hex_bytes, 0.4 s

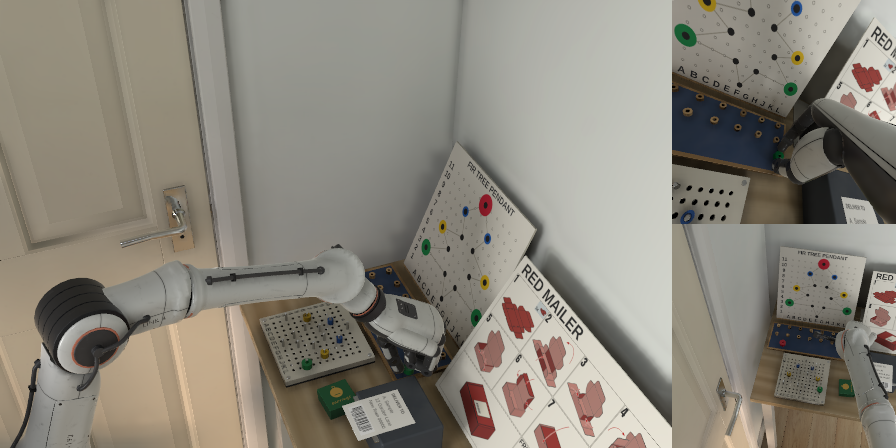R 112 1139 1052, 0 100 5, 100 0 8, 5, tips 21 47 178, 23 84 178, 9 62 98, -14 58 87, -31 57 79. Base. Camera 1169, -1 61 79, 100 2 0

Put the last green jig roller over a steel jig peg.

80580577E800800800FFF800800800800800800800800800800800800800800800800800800
